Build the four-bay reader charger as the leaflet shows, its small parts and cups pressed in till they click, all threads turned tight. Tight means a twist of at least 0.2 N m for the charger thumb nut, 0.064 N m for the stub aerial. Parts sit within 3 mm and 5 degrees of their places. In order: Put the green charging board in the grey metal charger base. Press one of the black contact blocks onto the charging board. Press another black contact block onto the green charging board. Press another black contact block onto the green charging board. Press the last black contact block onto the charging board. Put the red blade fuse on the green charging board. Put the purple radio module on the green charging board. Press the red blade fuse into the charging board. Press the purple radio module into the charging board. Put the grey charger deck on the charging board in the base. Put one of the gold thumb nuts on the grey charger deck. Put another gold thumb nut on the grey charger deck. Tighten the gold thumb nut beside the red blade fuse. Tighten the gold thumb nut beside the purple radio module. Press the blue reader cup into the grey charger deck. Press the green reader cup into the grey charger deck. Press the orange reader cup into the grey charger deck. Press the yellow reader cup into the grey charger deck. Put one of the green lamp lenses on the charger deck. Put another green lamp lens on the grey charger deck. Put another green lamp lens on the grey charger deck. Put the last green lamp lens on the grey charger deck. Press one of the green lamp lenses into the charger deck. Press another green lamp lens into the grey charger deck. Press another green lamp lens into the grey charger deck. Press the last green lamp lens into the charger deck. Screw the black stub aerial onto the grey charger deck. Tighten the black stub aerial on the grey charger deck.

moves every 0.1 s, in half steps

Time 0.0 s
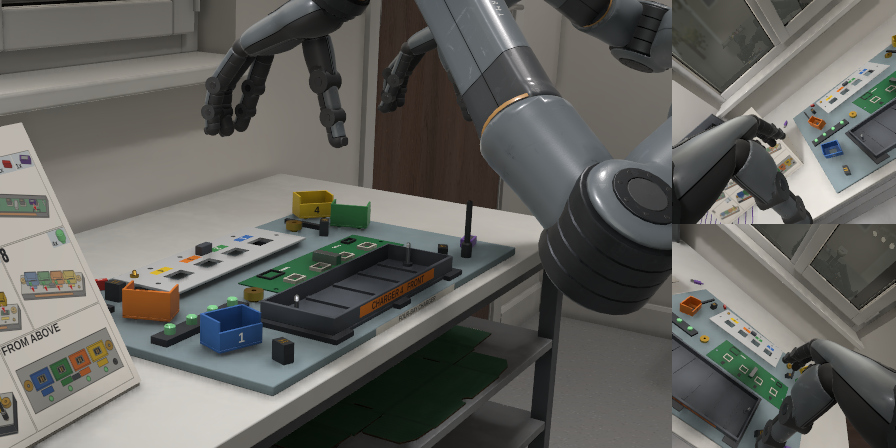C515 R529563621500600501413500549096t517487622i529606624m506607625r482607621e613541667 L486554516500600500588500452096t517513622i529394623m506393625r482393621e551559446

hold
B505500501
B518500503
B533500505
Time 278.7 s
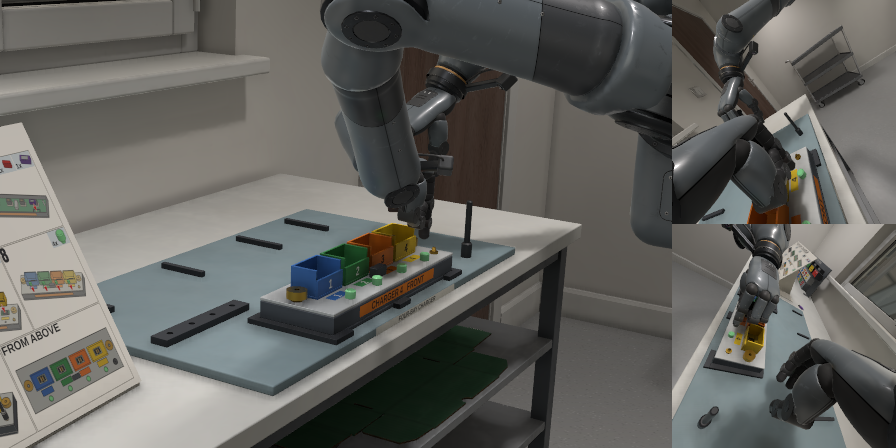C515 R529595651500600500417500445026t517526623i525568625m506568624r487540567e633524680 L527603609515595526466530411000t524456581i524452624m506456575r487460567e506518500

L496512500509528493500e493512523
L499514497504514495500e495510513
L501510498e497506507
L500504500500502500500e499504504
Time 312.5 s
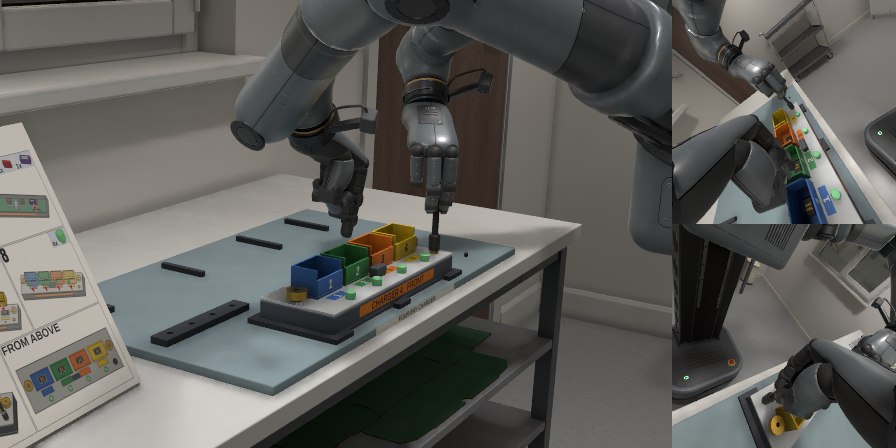C515 R535596622501600501491501400000t518542621i524554623m506555623r487541557e608511673 L501595580500600500461500408000t524456581i523453624m506456575r487460567e515512484

R505498498499604502500t501512495i500496498m500493497r500501499
R503500497499586502500t502516493i499493497m500491495r500502499
R501500496500570500500m500490495e512418451
R501498498500546500500t502518492i499492497m500489495
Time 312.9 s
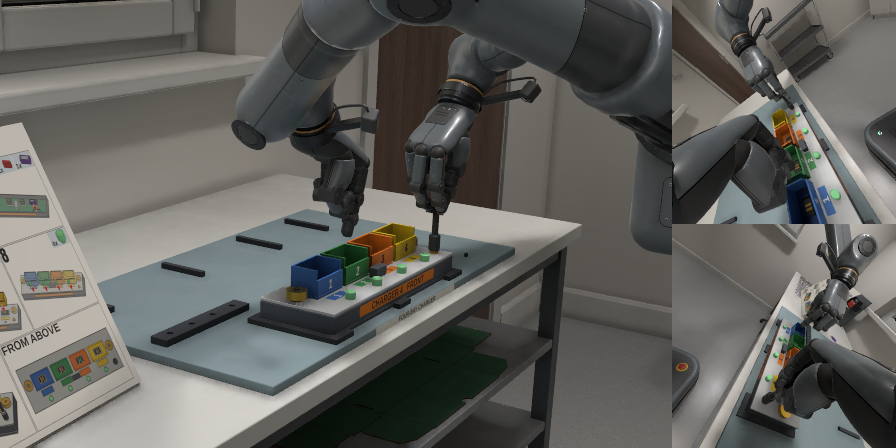C515 R535596622501600500431501427000t518543621i524554623m506555623r486543556e617497667 L501595580499600500461500408000t524456581i523453624m506456575r487460567e515511484

R503498499499520502500t503519491i499491497m500489495
Rt502515494i499493498m500491496
R502498501500500500500t501511496i500496499m500493497
Rt501508497i500497499m500494498
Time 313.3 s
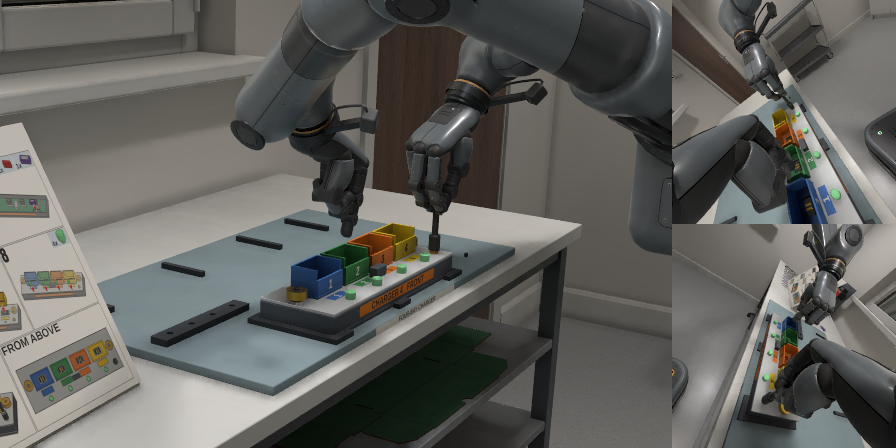C515 R535596621500600499425500434000t518543621i524554623m506555624r486543556e617492663 L501595580500600500461500408000t524456581i523453624m506456575r487460567e515511484

Ri500497499m500494498
Rt501507498
Rt500504499i500499500m500496498
Rt500503499
R500500500t500501500i500500499m500497499r500499501
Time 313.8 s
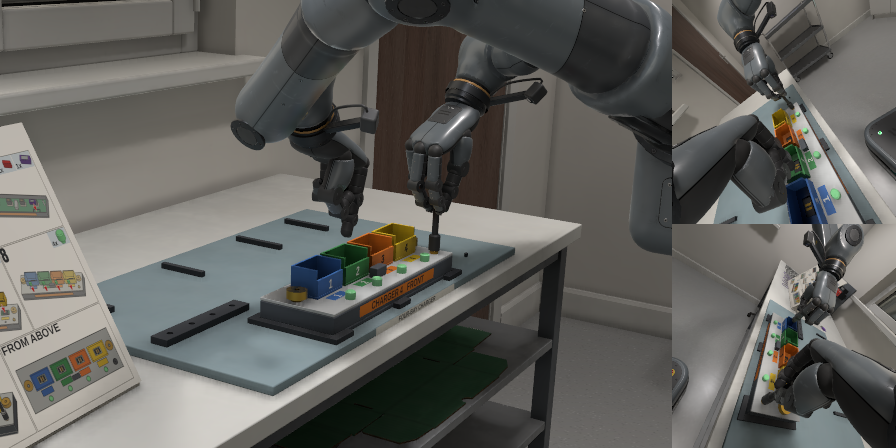C515 R535596621500600500425500434000t518541622i524555624m506556624r486543556e617492663 L501595580499600500461500408000t524456581i523453624m506456575r487460567e515511484

R499498497t500496500i500504500m500502499r500499505
R499498497500480500500t499491501i501507501m500506500r500498509e506538530
R498498499500452500500t499490501i501508501m500507500r500499507
R500498504500430500500r500499505e490582550
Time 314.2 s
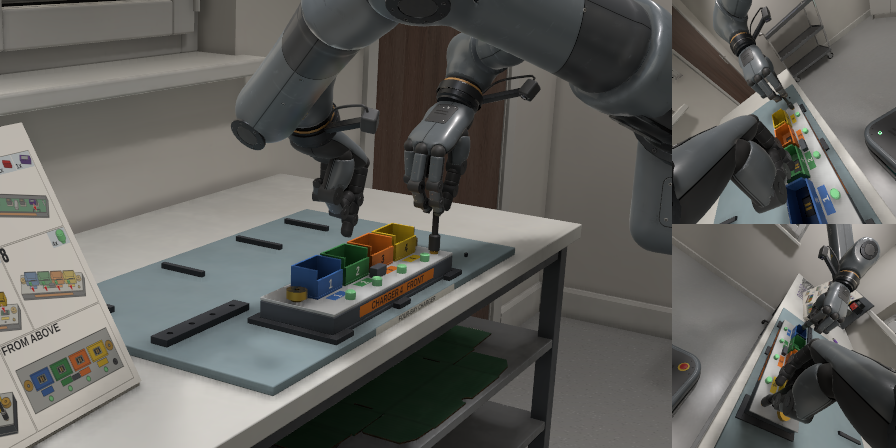C515 R535596621500600501443501418014t517532623i525562624m506562624r487541565e618501669 L501595580499600500461500408000t524456581i523453624m506456575r487460567e515511484

R500498506500410500500
R498498499498394499500e430554510
R496498499498384499500e411540492
R494498500498382499500
